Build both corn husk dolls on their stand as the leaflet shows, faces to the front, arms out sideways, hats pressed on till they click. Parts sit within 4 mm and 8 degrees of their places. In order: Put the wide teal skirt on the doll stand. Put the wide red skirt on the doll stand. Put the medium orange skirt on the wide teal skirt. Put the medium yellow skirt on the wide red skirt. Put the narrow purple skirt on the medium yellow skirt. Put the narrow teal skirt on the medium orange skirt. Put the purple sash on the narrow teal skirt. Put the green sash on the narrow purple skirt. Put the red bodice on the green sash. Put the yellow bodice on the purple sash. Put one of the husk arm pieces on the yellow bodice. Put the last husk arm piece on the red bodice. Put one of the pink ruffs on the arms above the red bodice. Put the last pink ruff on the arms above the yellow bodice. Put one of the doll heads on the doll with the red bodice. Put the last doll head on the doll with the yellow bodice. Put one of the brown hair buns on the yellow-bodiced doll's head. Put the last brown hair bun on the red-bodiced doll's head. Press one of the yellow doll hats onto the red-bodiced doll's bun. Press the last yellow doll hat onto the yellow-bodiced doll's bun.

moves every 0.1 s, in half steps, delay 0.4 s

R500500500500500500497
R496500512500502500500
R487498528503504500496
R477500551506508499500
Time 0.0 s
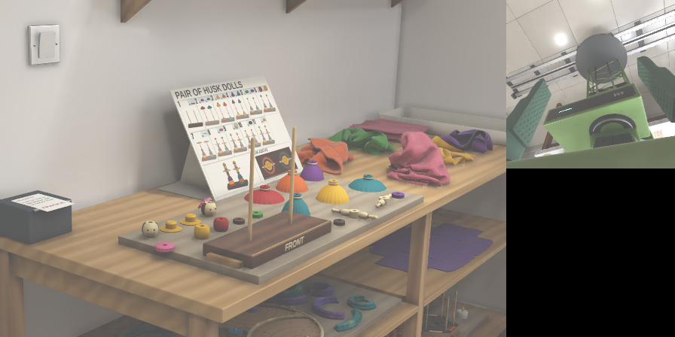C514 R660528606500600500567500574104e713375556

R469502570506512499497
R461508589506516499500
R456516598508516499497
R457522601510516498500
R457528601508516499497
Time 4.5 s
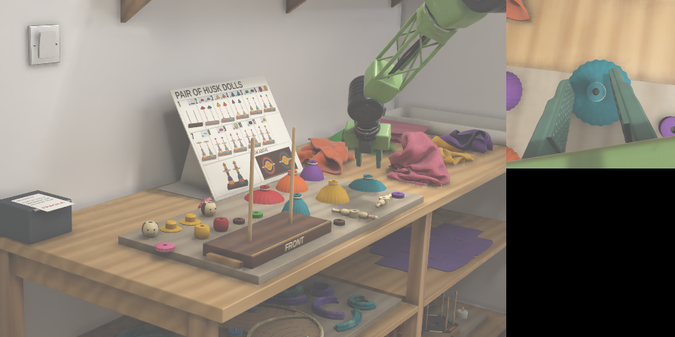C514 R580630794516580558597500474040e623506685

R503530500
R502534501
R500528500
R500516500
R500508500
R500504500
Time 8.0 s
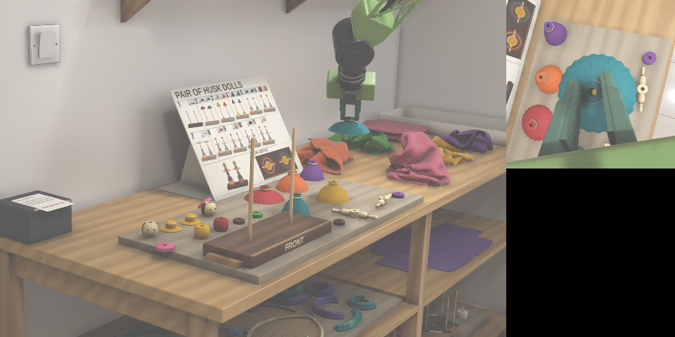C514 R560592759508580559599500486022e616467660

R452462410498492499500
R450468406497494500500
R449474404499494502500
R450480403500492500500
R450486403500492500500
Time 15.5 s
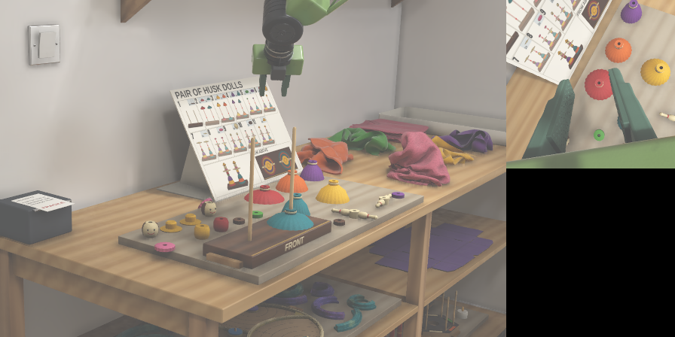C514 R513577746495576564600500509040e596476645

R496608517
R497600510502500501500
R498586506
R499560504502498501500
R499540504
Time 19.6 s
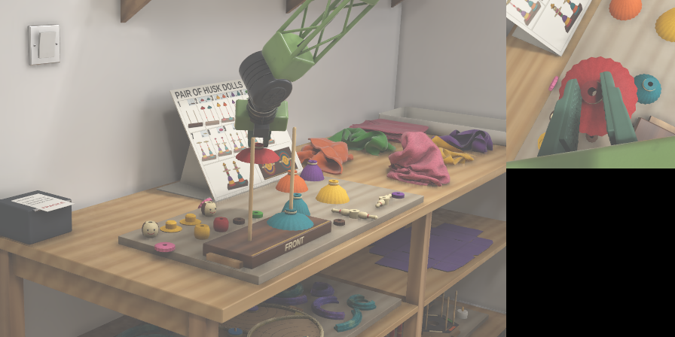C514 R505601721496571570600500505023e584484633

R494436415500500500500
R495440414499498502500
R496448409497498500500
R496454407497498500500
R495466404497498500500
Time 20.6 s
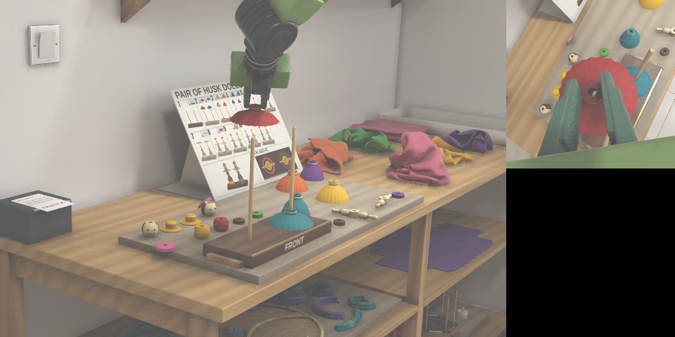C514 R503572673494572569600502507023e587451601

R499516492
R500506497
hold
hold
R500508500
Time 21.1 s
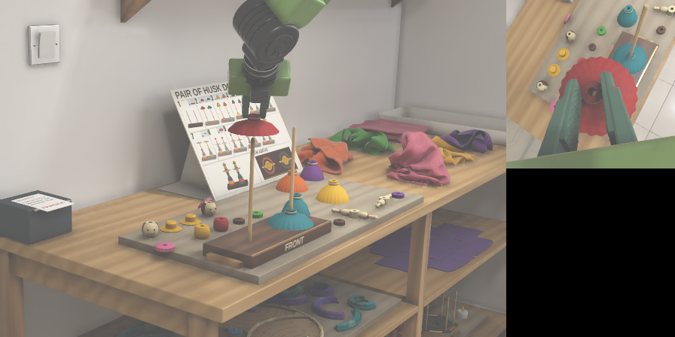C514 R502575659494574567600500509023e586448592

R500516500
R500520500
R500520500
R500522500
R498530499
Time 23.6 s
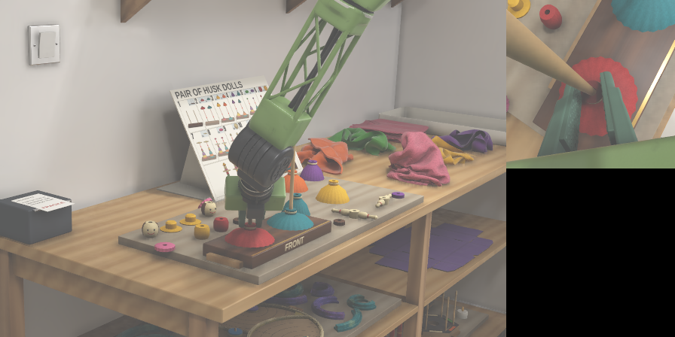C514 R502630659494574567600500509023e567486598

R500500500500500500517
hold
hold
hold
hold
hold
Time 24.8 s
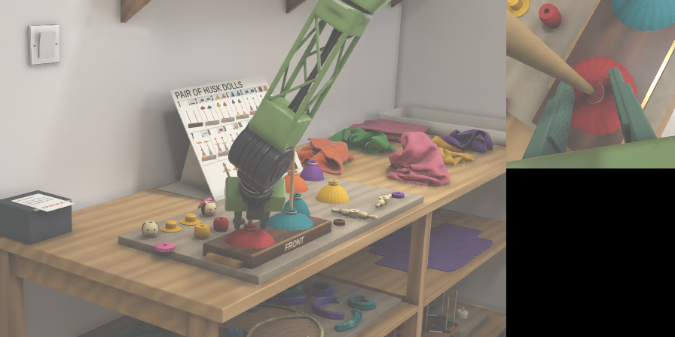C514 R502631659494574566600500509040e567486597

R499404527
R499406533
R502408542
R501412550
R502418561
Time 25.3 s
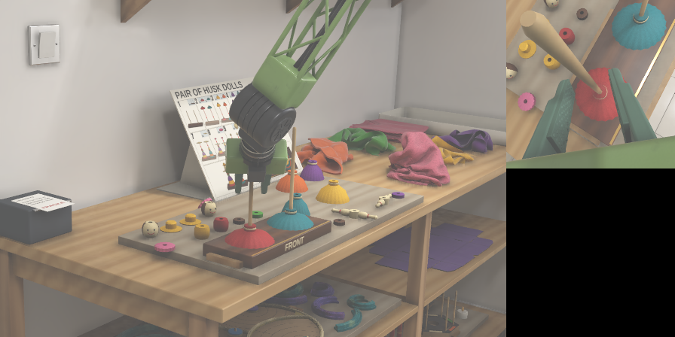C514 R502609657494574567600500509040e573470594

R504418568
R510426577
R515436587
R520454593
R522462597
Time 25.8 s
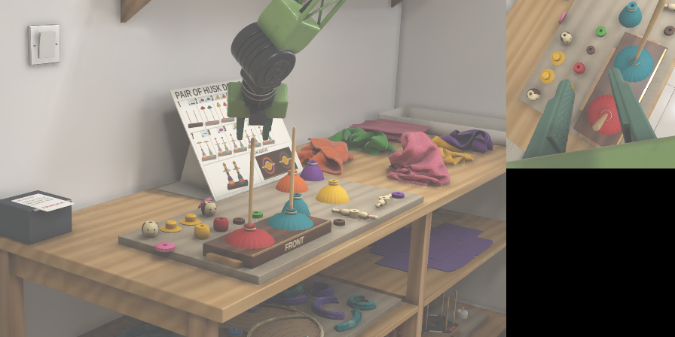C514 R502585669494574567600500509040e583456599

R526474601
R527484604
R527492604
R527496604
R529498604
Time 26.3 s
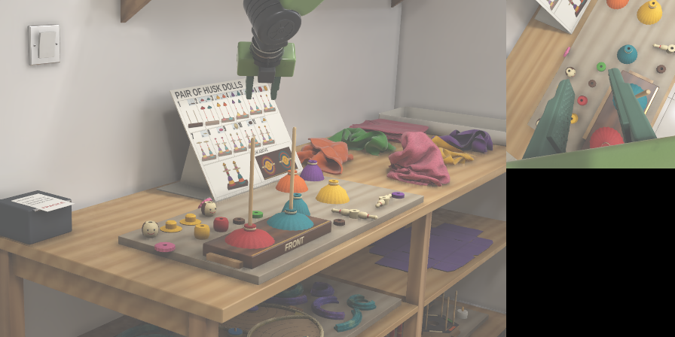C514 R507569693495574567600500508040e592451611

R529502604
R527504604
R527506604
R525512605
R525520603
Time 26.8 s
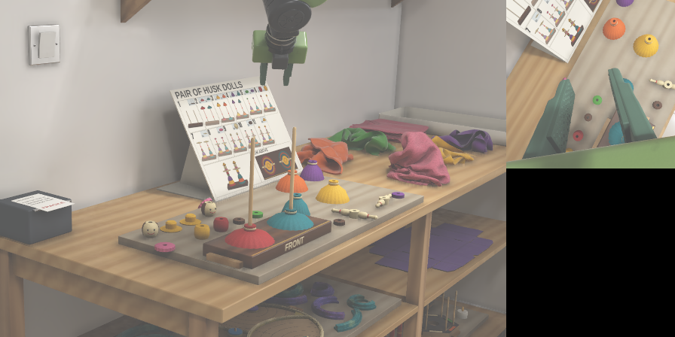C514 R514567721495574567600500508040e598455627

R522530600
R523540596
R519556588
R518568579
R514582568
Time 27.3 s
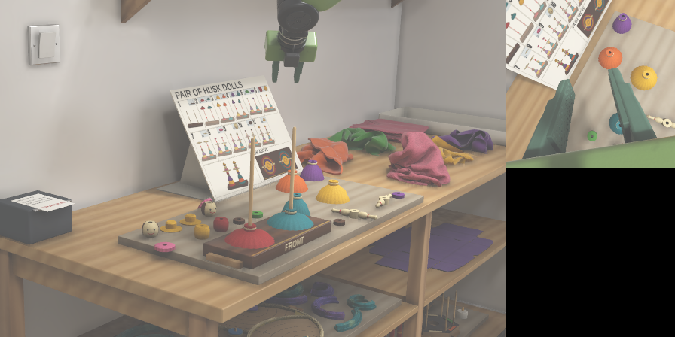C514 R521569749495574567600500508040e603465644

R512590558
R509596549
R510598542
R506600533
R504600527
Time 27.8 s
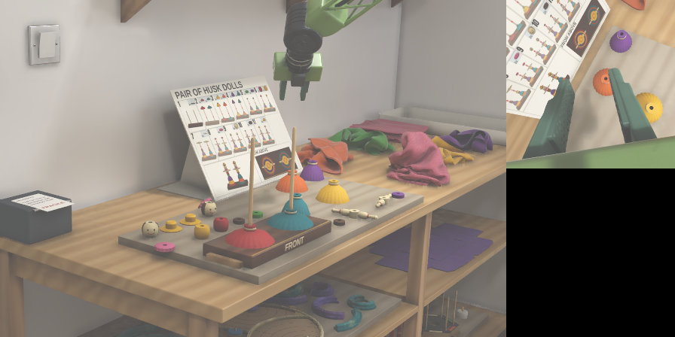C514 R526585771495574567600500508040e604484659

R505592519
R503578513
R501556506
R500538503
R502518501
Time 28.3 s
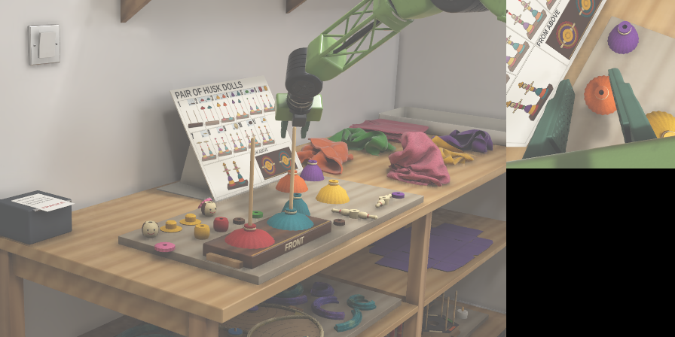C514 R528612782495574567600500508040e602508668

hold
hold
hold
R500516500
R500530500
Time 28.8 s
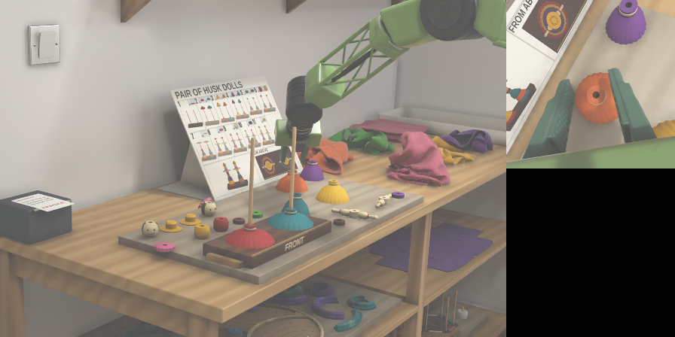C514 R529626784494574567600500508040e601519671

R500534500
R500524500
R498516499
R498512499
R500504500
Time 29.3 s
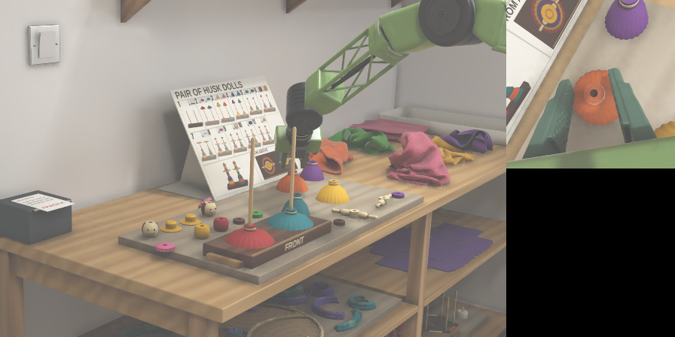C514 R529629784494574567600500508040e601522671

hold
R500502500500500500476
hold
R500500500
hold
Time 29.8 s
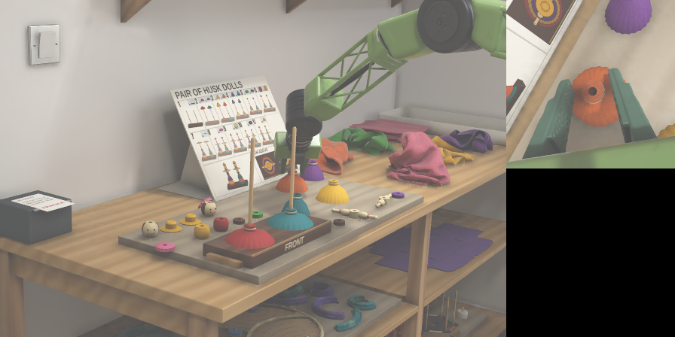C514 R528633784494574567600500508040e601525671

hold
hold
hold
hold
R501480498500502500500
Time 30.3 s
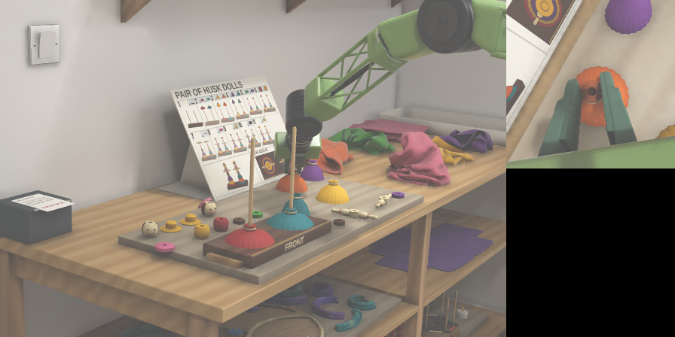C514 R528633784494574567600500509022e601525671

R501458496501504498500
R498436483503506497500
R495426468505506494500
R492418447506508492500
R488416432505508494500
R488420423507508495500
R491424418507508495500
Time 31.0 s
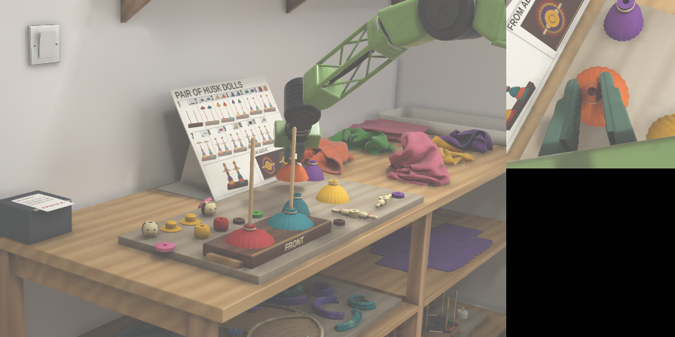C514 R528626782497573568600499506022e600519670

R492428414505506497500
R494430413504504498500
R495432411506504499500
R493434410
R494436408503502500500
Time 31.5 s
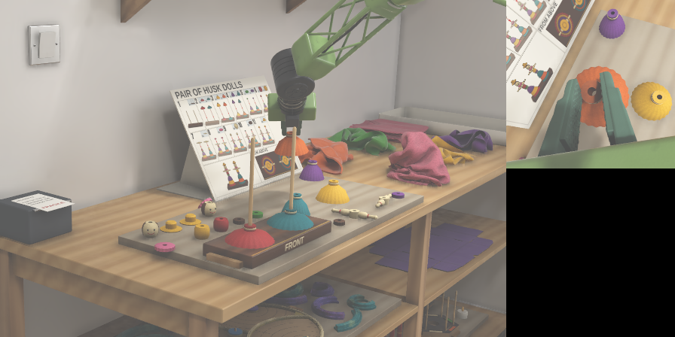C514 R526602762505569573600494499022e596496656

R496436407500500500500
R496440407499498502500
R495444404496498502500
R496448399493496502500
R496456397493496502500
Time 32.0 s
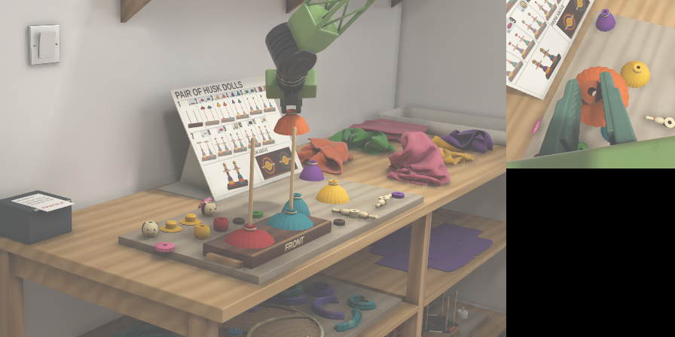C514 R525584738506565575600494497022e594473640

R499466393492494504500
R499478393492494504500
R500490402490492502500
R498504416490492502500
R500518443490494502500
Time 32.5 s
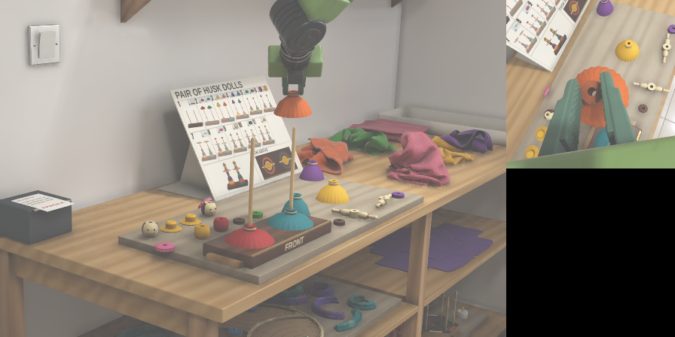C514 R524570712502568573600497501022e597453623

R501522467493496502500
R500518487
hold
hold
hold
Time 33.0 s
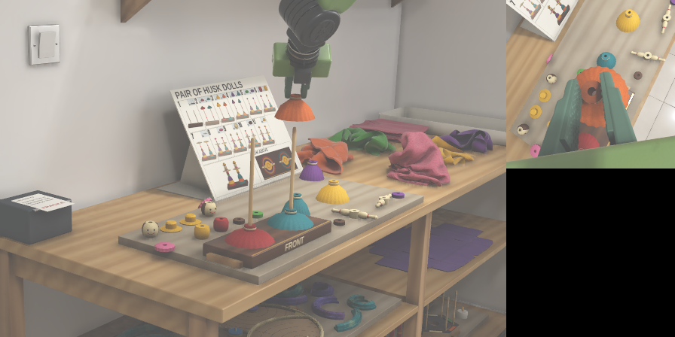C514 R524570691495573568600499507022e599442611

R500508500
R500516500500498500500
R500524500
R500526500
R500524500
R500522500
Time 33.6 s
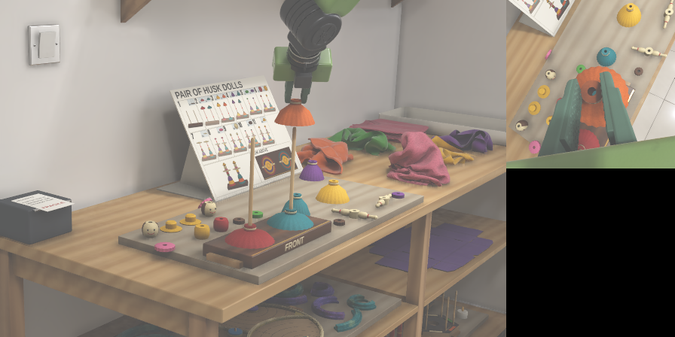C514 R524572690494574567600500508022e599442611

R500522500
R500524500
R500530500
R500538500
R500550500
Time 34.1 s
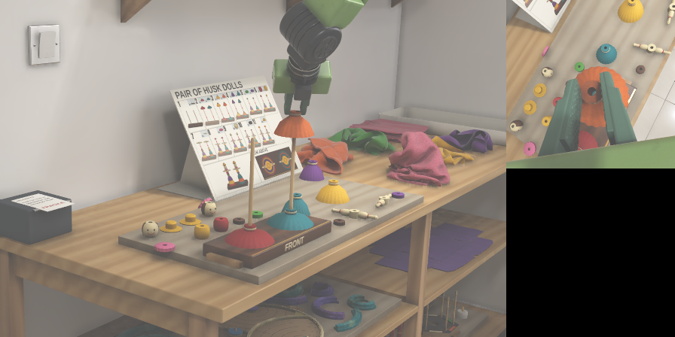C514 R524578690494574567600500509022e596446612

R500558500
R500566500
R500572500
R500574500
R500572500
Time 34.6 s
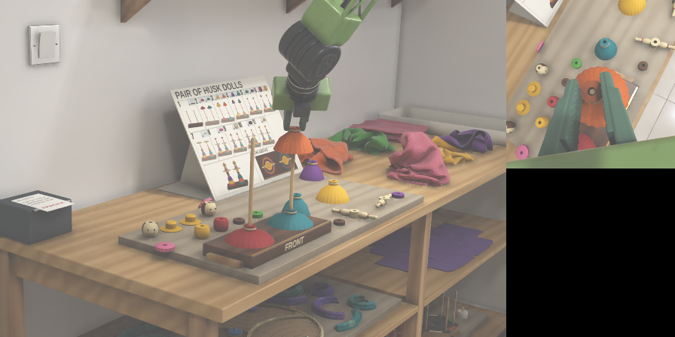C514 R524588690494574567600500509022e593452614

R500566500
R500560500
R500550500
R500544500
R500534500
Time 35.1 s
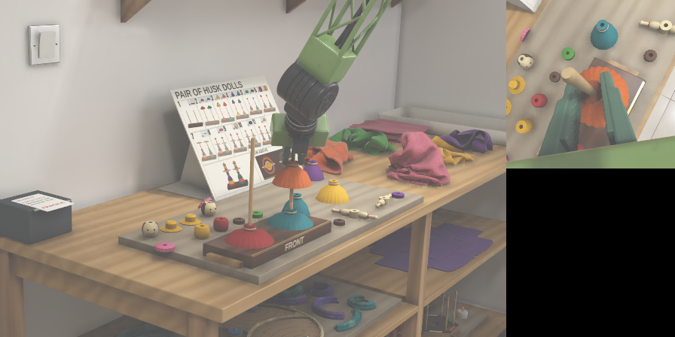C514 R524607690494574567600500509022e586465618

R500528500
R500518500
R500510500
R500504500
hold
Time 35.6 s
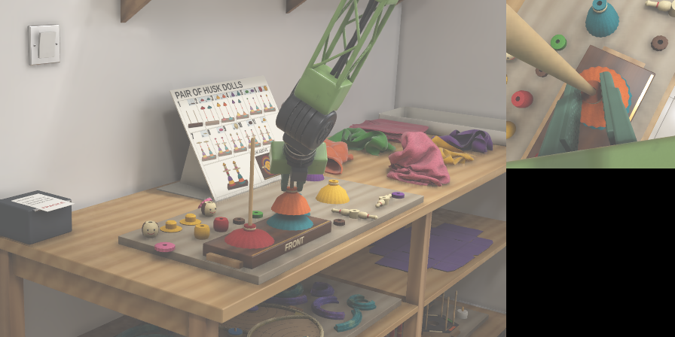C514 R524620690494574567600500509022e581475620

hold
hold
R500500500500500500518
hold
hold
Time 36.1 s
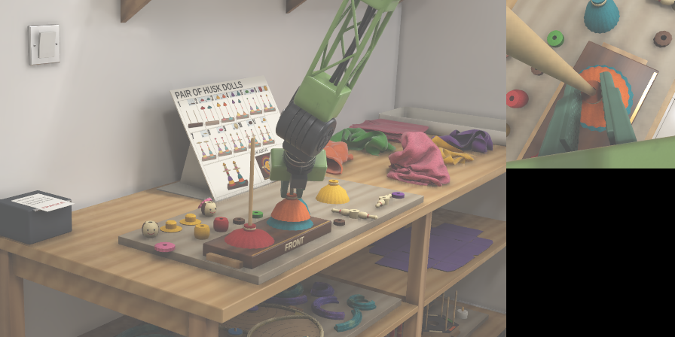C514 R524623690494574567600500509022e580477620

hold
hold
hold
R500486490497498500500
R502474478494496501500
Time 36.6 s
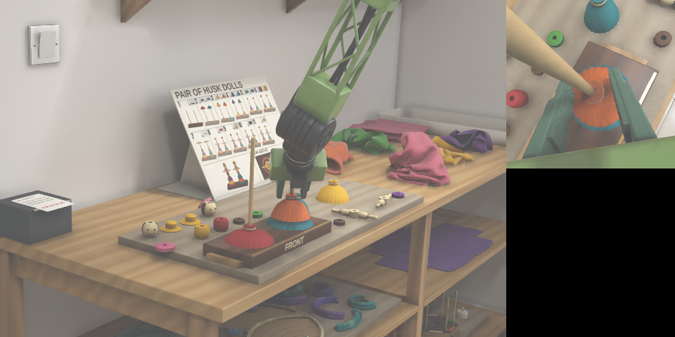C514 R524623690494574567600500509040e580477620

R513470464490494502500
R525482456486492504500
R536494462485494503500
R544502477486498501500
R549508503490500500500
R551508529493502499500
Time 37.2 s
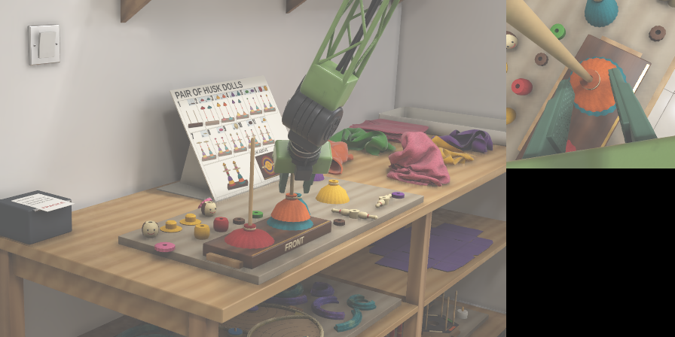C514 R525618684491577563599502512040e583471618

R553508556496506499500
R550508579500508500500
R545506593503506500500
R540504600503506500500
R534504604503506500500
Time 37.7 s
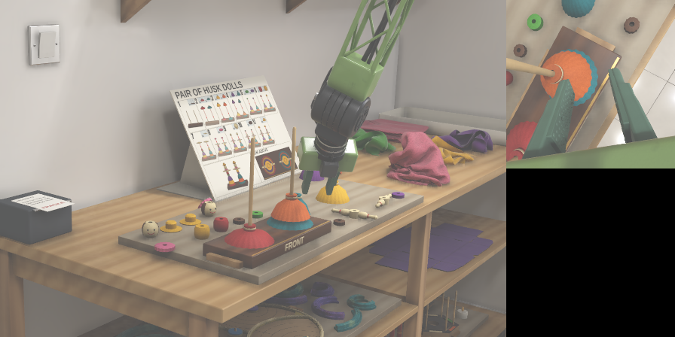C514 R538619684489583555599504513040e589463622

R529506608506506499500
R523510608507504498500
R516510608507502498500
R510508608507502501500
R507510609507500501500
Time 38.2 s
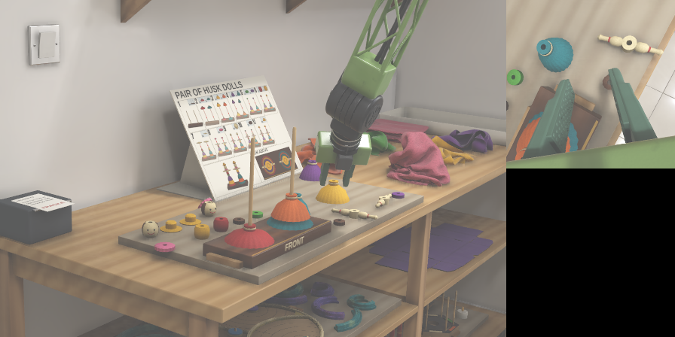C514 R549620710493582557600504507040e597467639

R503510611508498499500
R503508608508498499500
R503504595508498499500
R504504581507496498500
R500506557
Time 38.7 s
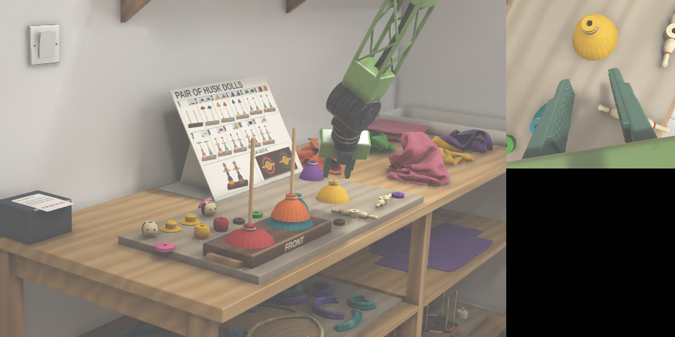C514 R552623740495578562600502506040e603477654

R500508536504498498500
R500506516
hold
hold
hold
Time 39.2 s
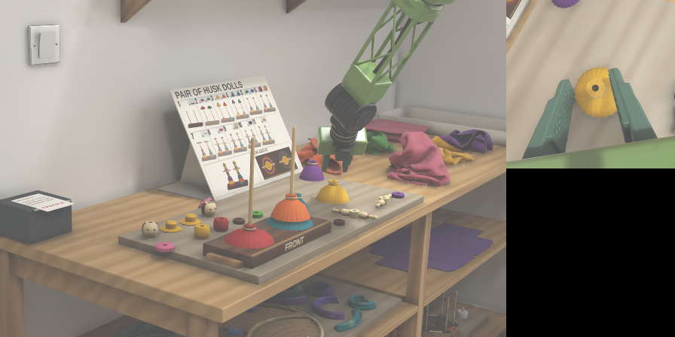C514 R553625761495575566600500508040e608488665

R497516500
R500530500502498501500
R500536500
R500526500500500500500
R498516499
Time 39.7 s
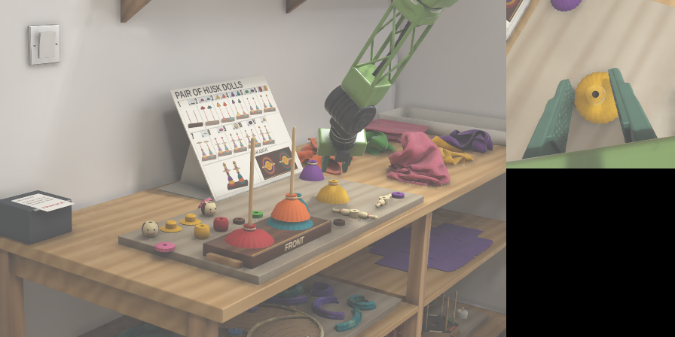C514 R553626762495575567600500508040e608490666

R498510499
R500504500
hold
R500500500500500500476
hold
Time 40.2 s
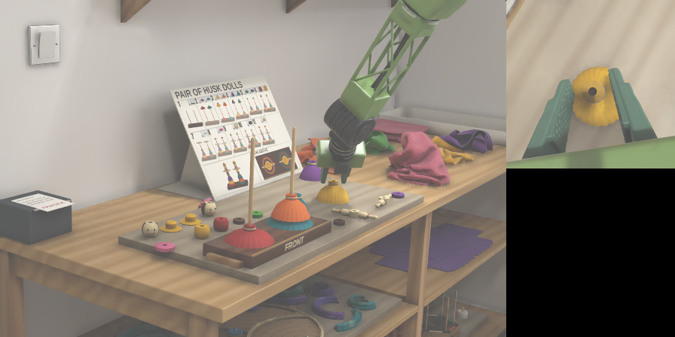C514 R553633762494574567600500508040e607495668

hold
hold
hold
hold
hold
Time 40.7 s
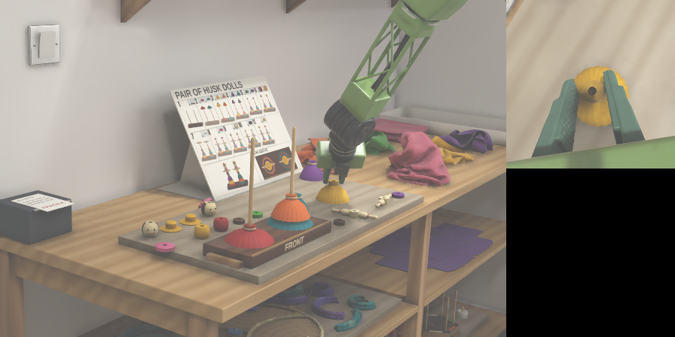C514 R553633762494574567600500508029e606496668

hold
R500482500
R497460497500498500500
R493436484502496501500
R487426469502494501500
R478418454503494500500
R472418442503494500500
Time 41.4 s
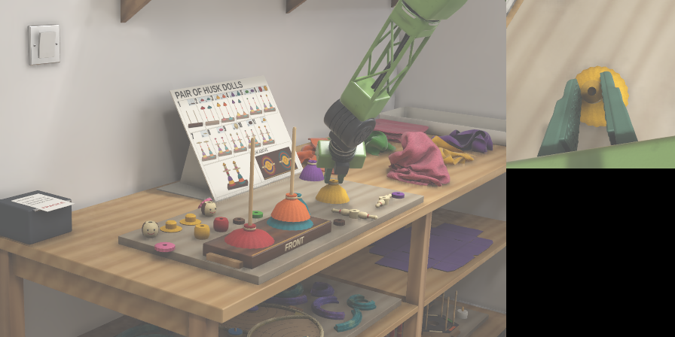C514 R553633762494574567600500508023e607495667

R464422433502492501500
R460424429500492503500
R455428428500492503500
R451432427502490501500
R448434427502490501500
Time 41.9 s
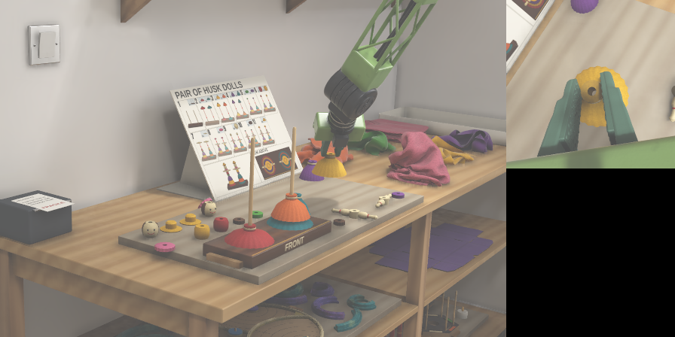C514 R548612752490573568599500514023e607477658

R447436426500490503500
R443438428500490503500
R440444428502492504500
R437446426503492503500
R435450424503494503500
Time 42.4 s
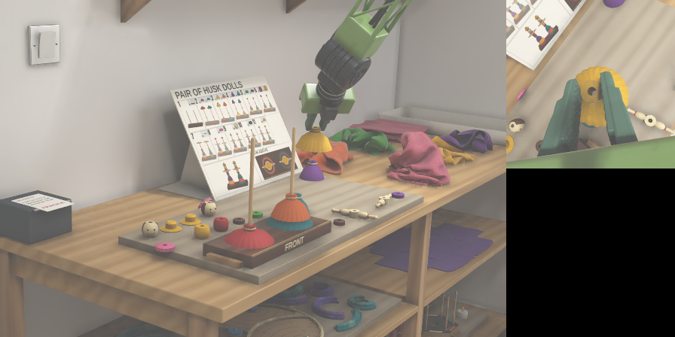C514 R536593733483571568597502522023e605460643

R434454423503496503500
R434462419
R440468415503498500500
R446472410503500500500
R457478404501502498500
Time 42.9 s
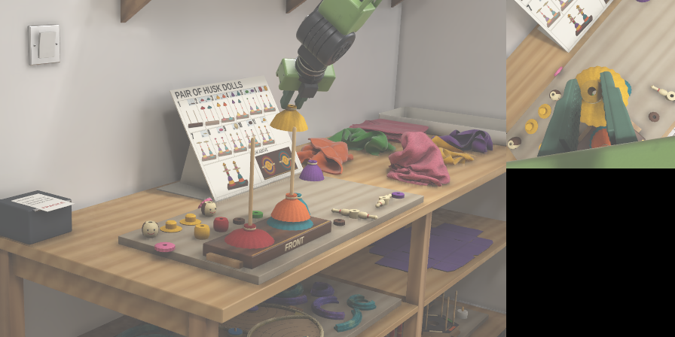C514 R520578713476570568595504530023e602450627

R465484397498502499500
R476490393495502496500
R486498393494504495500
R493506404494504495500
R497510421495504493500
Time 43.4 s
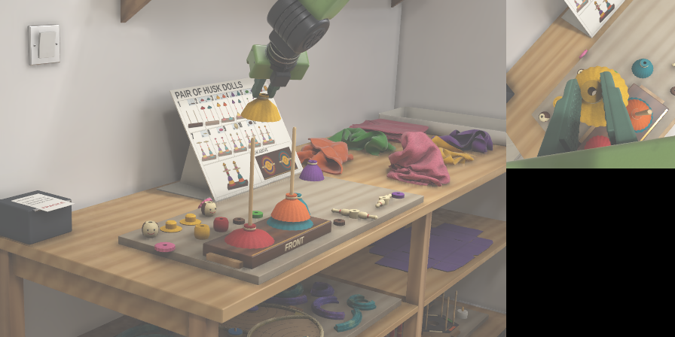C514 R505569689475568569595504530023e595446609

R501516444494504495500
R501520467494504495500
R503514487
hold
hold
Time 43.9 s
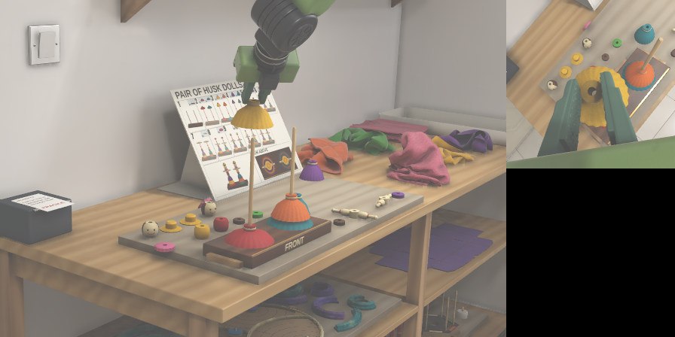C514 R501569663480572567596501527023e592442594

hold
R499508502
R500516500
R500524500
R500528500
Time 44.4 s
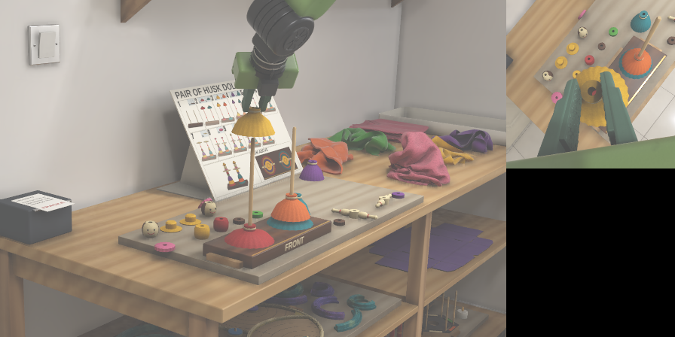C514 R502572658483574565597500526023e590443592

R500526500
R500522500
R500520500
R500522500
R500530500
